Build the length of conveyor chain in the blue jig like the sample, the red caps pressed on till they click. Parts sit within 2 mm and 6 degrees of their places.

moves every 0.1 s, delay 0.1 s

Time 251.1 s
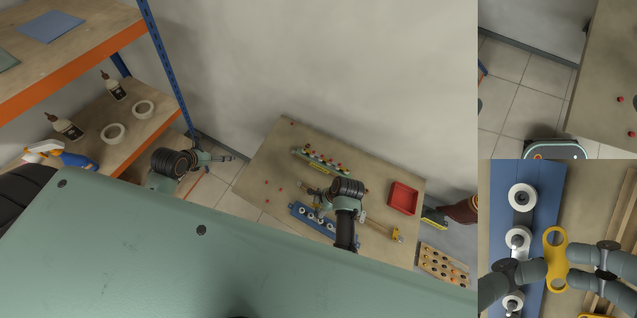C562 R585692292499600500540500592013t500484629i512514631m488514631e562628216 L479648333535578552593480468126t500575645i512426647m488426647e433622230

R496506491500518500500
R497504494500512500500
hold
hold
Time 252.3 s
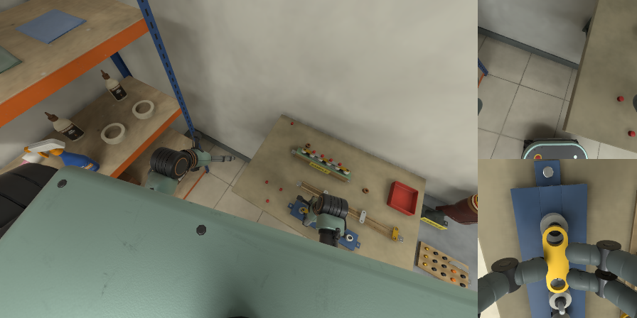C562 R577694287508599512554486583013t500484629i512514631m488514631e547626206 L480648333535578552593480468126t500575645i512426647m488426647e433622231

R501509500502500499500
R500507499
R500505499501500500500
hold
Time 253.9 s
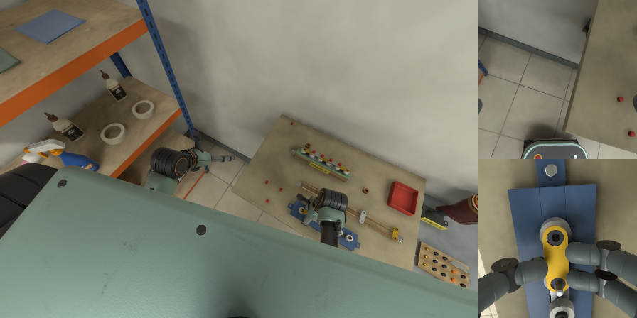C562 R577699287501600503555497584013t500484629i512514631m488514631e552627211 L479648333535578552593480468126t500575645i512426647m488426647e433622230

hold
hold
hold
hold
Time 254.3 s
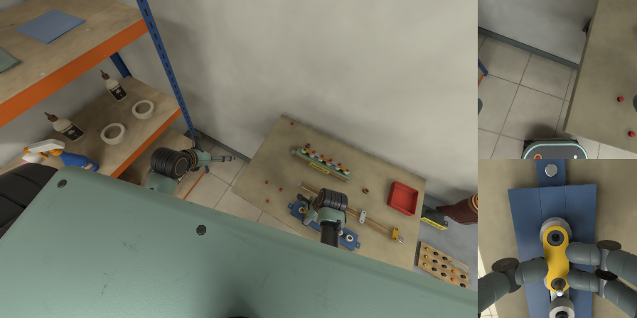C562 R577699287501600503555497584013t500484629i512514631m488514631e552627211 L479648333535578552593480468126t500575645i512426647m488426647e433622230

R500501499t500503498i500498499m500498499
Rt500499500i500499500m500499500
Rt500498500i500502500m500502500
Rt500497500i500503500m500503500
Rt500496500i500505500m500505500
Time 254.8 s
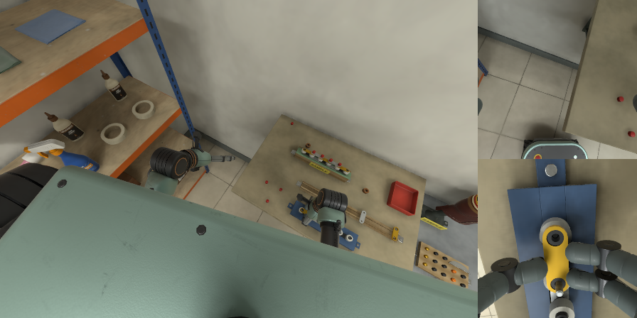C562 R577699287501600503555497584014t500483629i512515631m488515631e552627211 L479648333535578552593480468126t500575645i512426647m488426647e433622230

R500499500
Ri500503500
hold
R499494499
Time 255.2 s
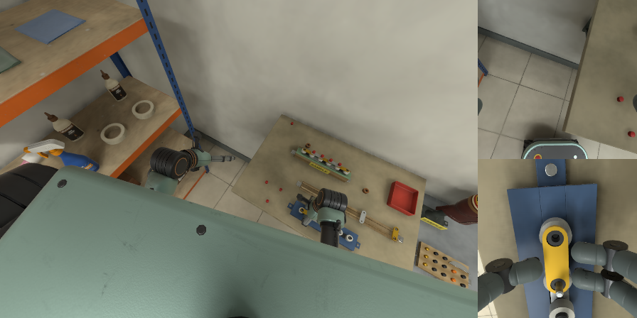C562 R577699287501600503555497584022t500480629i512519631m488519631e552627211 L479648333535578552593480468126t500575645i512426647m488426647e433622230

R500484499i500500499
R504480500500495500500
R510483501500488500500
R516488503499482500500
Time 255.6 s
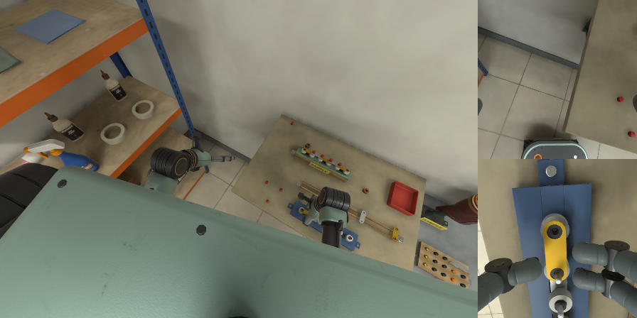C562 R578693287501600503551497586022t500480629i512519630m488519631e553628210 L480648333535578552593480468126t500575645i512426647m488426647e433622230

R520491503499480500500
R520494503499480500500
R520497503500480500500
R520499503500480500500
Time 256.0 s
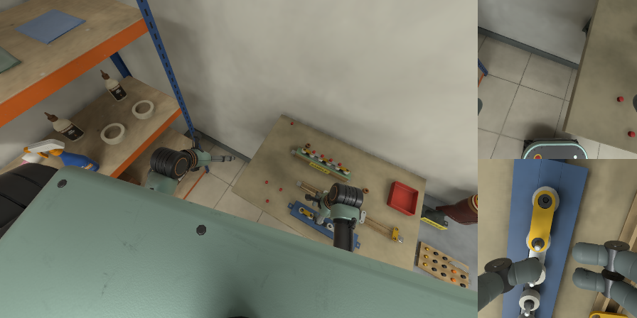C562 R584690289501600502528498596022t500480629i512519630m488519631e560628211 L479648333535578552593480468126t500575645i512426647m488426647e433622230

R520499503500479500500
R520499503500480500500
R520500503500480500500
R520500503500480499500
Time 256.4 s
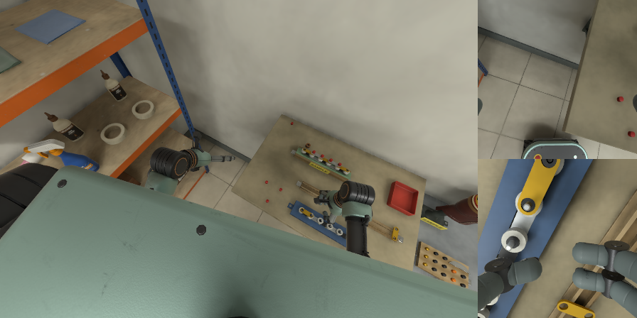C562 R594690290500600502497498600022t500480629i512519630m488519631e572627213 L479648333535578552593480468126t500575645i512426647m488426647e433622230

R520501503500480499500
R520502503499480500500
R519504503499480500500
R519505503500480500500
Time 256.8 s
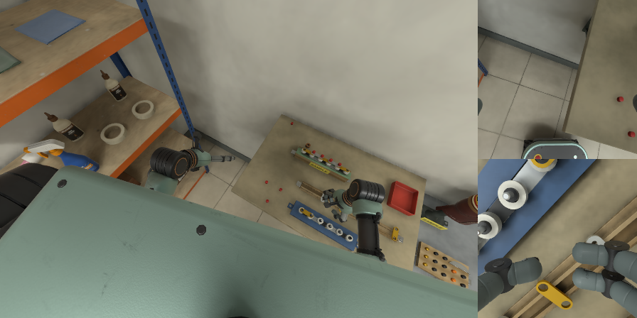C562 R602691292500600501468499595022t500480629i512519630m488519631e580626216 L479648333535578552593480468126t500575645i512426647m488426647e433622230

R518506503500480500500
R520506503500480499500
R519506503500480499500
R519506502500480500500
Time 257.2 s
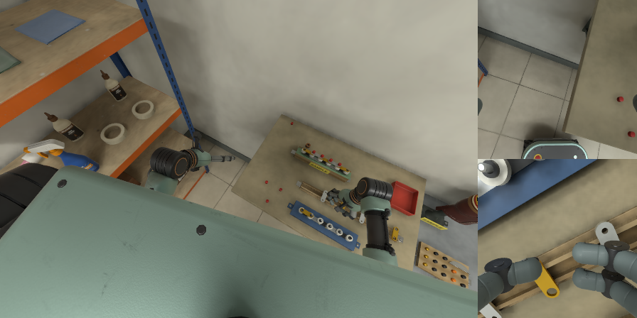C562 R609694293500600501445499584022t500480629i512519630m488519631e584625218 L479648333534578552593480468126t500575645i512426647m488426647e432622230

R518506502500480500500
R518506503500480499500
R517506503500480499500
R514505502500484500500
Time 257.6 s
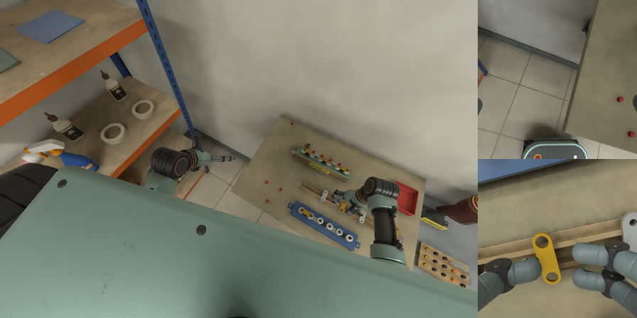C562 R618697294500600500422500562022t500480629i512519630m488519631e589623222 L479648333534578552593480468126t500575645i512426647m488426647e432622230

hold
hold
hold
R499499499
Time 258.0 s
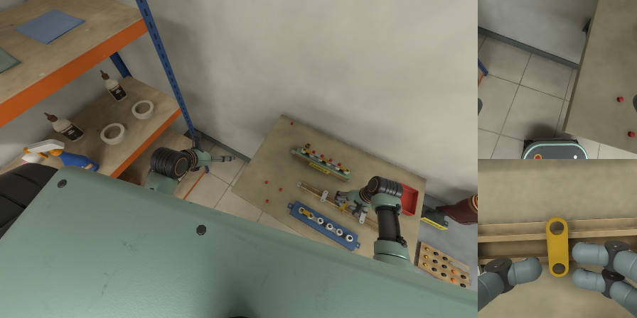C562 R620698295500600500416500554022t500480629i512519630m488519631e590623223 L479648333534578552593480468126t500575645i512426647m488426647e432622230

hold
R499503500
R498510500
R498514499
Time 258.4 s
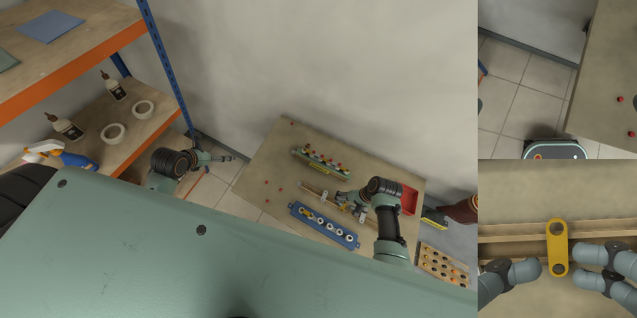C562 R620699295500600500416500554022t500480629i512519630m488519631e590623223 L479648333534578552593480468126t500575645i512426647m488426647e432622230

R498513499
R498508499
R499503499
hold
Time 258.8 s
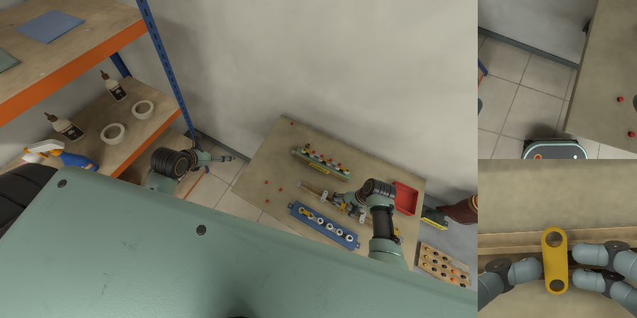C562 R620704295500600500416500554022t500480629i512519630m488519631e589624225 L479648333534578552593480468126t500575645i512426647m488426647e433622230

R500500499500500499500m500501500
Rt500505500i500495500m500495500
hold
hold
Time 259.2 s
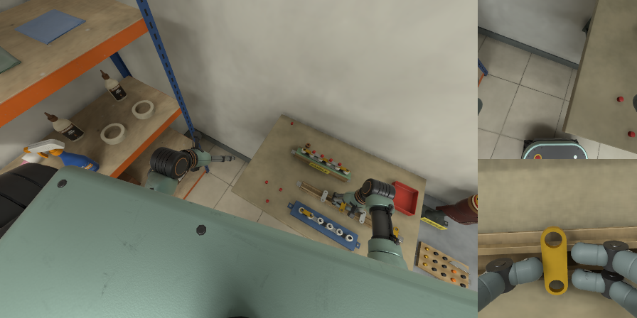C562 R620704295500600500416500554018t500482629i512517630m488517630e588624225 L479648333534578552593480468126t500575645i512426647m488426647e433622230

Rt500503500i500495500m500495500
Rt500500499i500499500m500499500
Rt500502498i500498499m500498499
hold
Rt500503499i500498499m500497499
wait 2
R500497499
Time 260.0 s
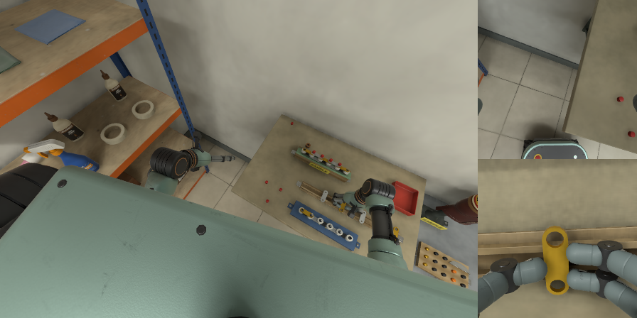C562 R620704295500600500416500554014t500484629i512515630m488514630e588624225 L479648333534578552593480468126t500575645i512426647m488426647e433622230

R499494499500501500500
R497491497500508500500
R494490494500515500500t500504498i500497499
R492489492500520500500m500496498
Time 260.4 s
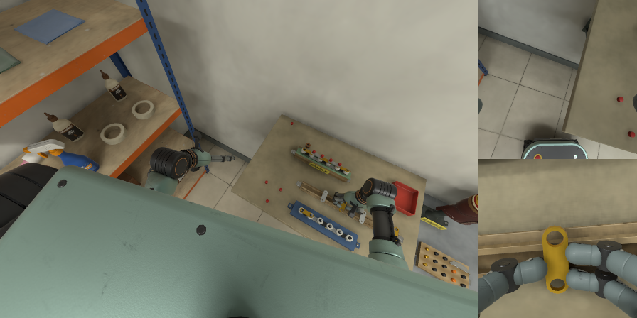C562 R619701294500600500422501562013t500484629i512514630m488514631e588624223 L479648333534578552593480468126t500575645i512426647m488426647e432622230

R492489492500520500500t500505498i500496499
R492489492500520500500m500495498
R492490493500520500500t500506497i500495498
R492490493500520500500
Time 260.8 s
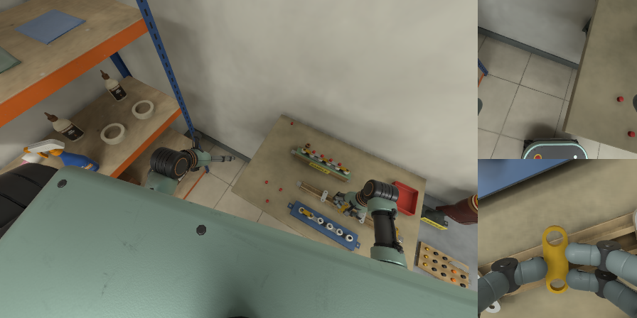C562 R616697291501600500443501582013t500484630i512514631m488514631e588624218 L479648333534578552593480468126t500575645i512426647m488426647e432622230

R492490492500521500500
R492490492500521500500
R492490492500520500500
R492490493500520500500
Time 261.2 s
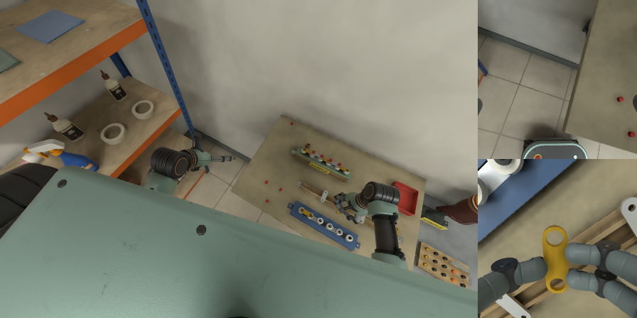C562 R613694288501600499469501595013t500484630i512514631m488514631e587624214 L479648333534578552593480468126t500575645i512426647m488426647e432622230

R492491492500520500500
R492492492500520500500
R491493491500519500500
R491495491500520500500
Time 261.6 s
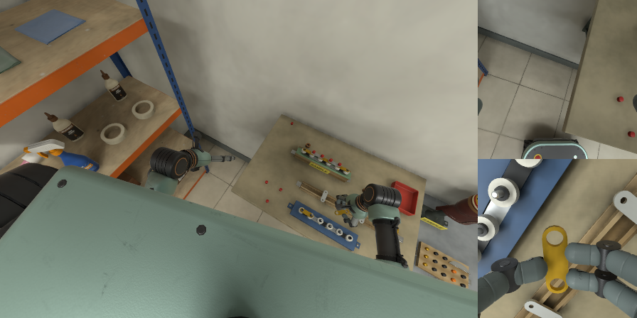C562 R610691285500600499497501600013t500484630i512514631m488514631e587623210 L479648333534578552593480468126t500575645i512426647m488426647e432622230

R490498490500520500500
R490500490500520501500
R490502491500520501500
R491504491500520500500
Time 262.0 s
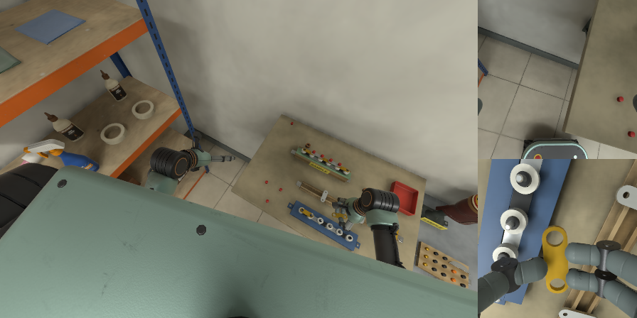C562 R606691282499600499525501597013t500484630i512514631m488514631e585623206 L479648333534578552593480468126t500575645i512426647m488426647e433622230

R490506491500520500500
R491507492500519500500
R492506493500518500500
R495504495500512500500
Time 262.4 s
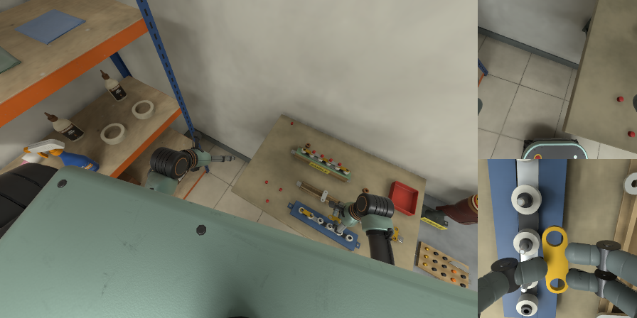C562 R603693279499600499548501588013t500484630i512514631m488514631e582623204 L479648333534578552593480468126t500575645i512426647m488426647e432622230

hold
hold
hold
hold
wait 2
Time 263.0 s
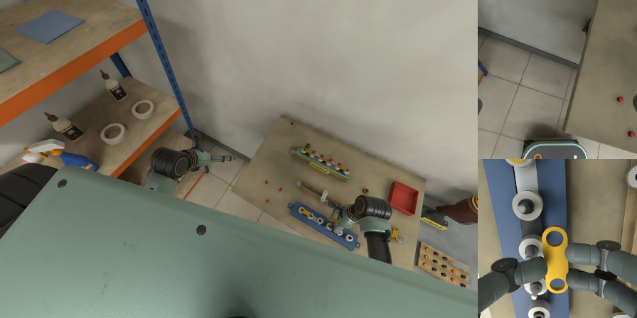C562 R602694278499600499554501584013t500484630i512514631m488514631e581623203 L479648333534578552593480468126t500575645i512426647m488426647e433622230

R499498499
hold
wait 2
R492499497503500498500
R484499495506500496500
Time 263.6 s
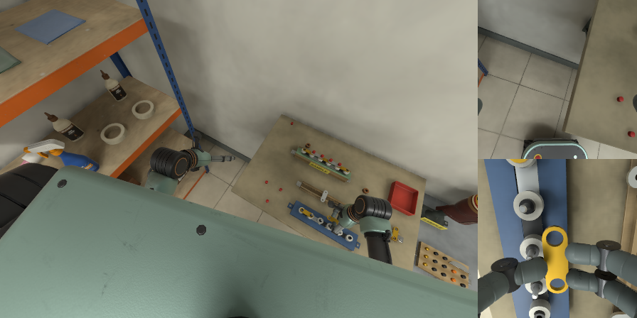C562 R602694278500600500554501584013t500484630i512514631m488514631e580623202 L479648333534578552593480468126t500575645i512426647m488426647e432622230

R479499493507500496500
R481499494507500497500
R488501495
R496503498502500499500
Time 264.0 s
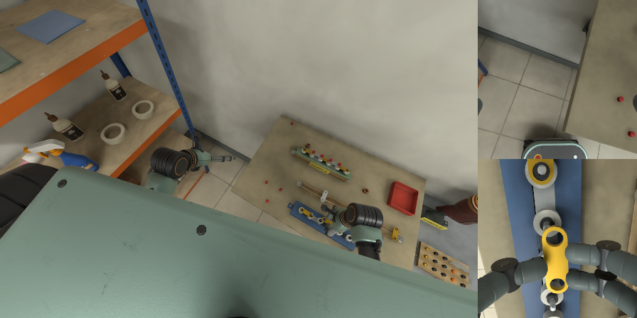C562 R595694277504600508553491584013t500484630i512514631m488514631e573623196 L479648333534578552593480468126t500575645i512426647m488426647e433622230

R500506500501500499500
R500509500502500498500
R500508499
R499505499
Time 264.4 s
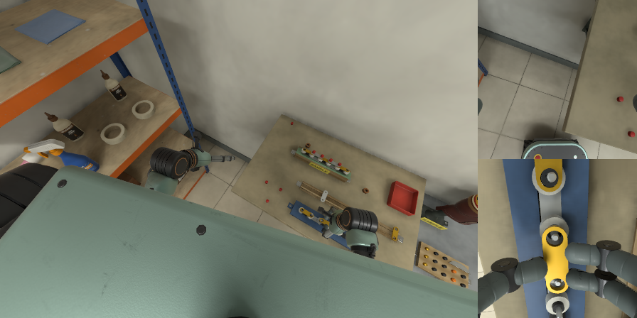C562 R594696276506599511553488584013t500484630i512514631m488514631e571623194 L479648333534578552593480468126t500575645i512426647m488426647e432622230

R499502499
R500501500
R501501501499500501500
R501500501498500502500
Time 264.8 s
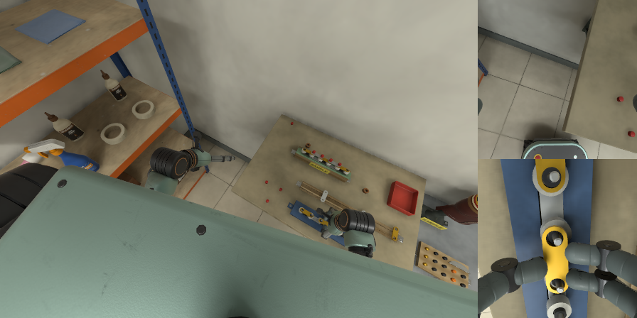C562 R594698276507599511553487584013t500484630i512514631m488514631e570623195 L479648333535578552593480468126t500575645i512426647m488426647e433622230

R500500501495500503500
R500501501493500504500
R500501500493500505500
R500500500494500504500
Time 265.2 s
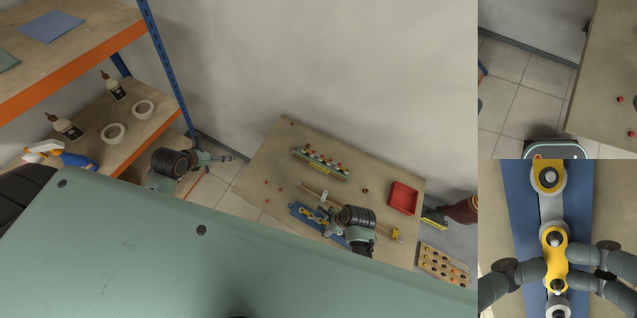C562 R594699277502600504554496584013t500484630i512514631m488514631e573625200 L479648333534578552593480468126t500575645i512426647m488426647e433622230

hold
hold
hold
Rt500505497i500497498m500496498
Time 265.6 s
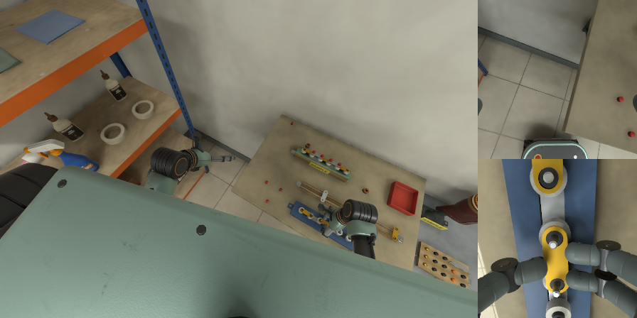C562 R594699276499600500554501584013t500484630i512514631m488514631e573625202 L479648333534578552593480468126t500575645i512426647m488426647e433622230

Rt500502499i500499499m500499499
Rt500499500i500501500m500501500
Rt500497500i500502500m500502500
Rt500496500i500504500m500504500
Ri500504500m500505500
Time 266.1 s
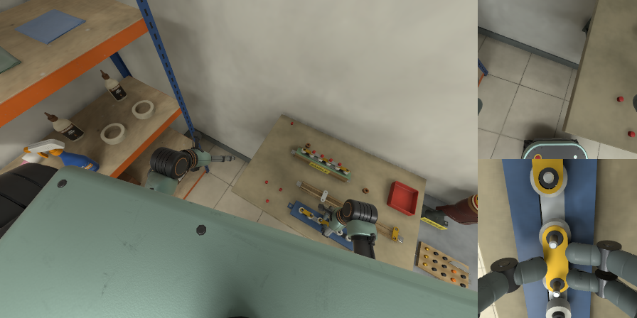C562 R594699277499600500554501584016t500482630i512515630m488515631e573625202 L479648333534578552593480468126t500575645i512426647m488426647e433622230

hold
Ri500502500m500502500
R500498499
R500489499
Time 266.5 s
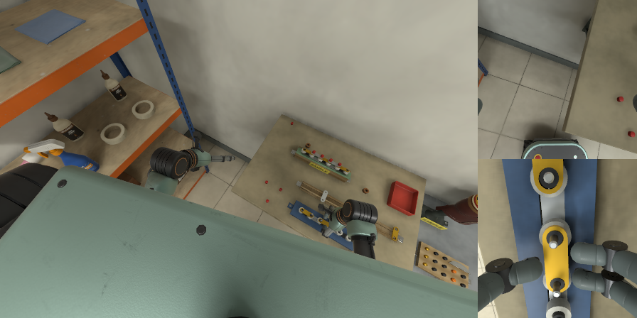C562 R594699277499600500554501584022t500480630i512518631m488519631e573625202 L479648333534578552593480468126t500575645i512426647m488426647e433622230

R501480499500499500500i500501500
R510479498500493500500
R521483496500486500500
R529489496500482500500
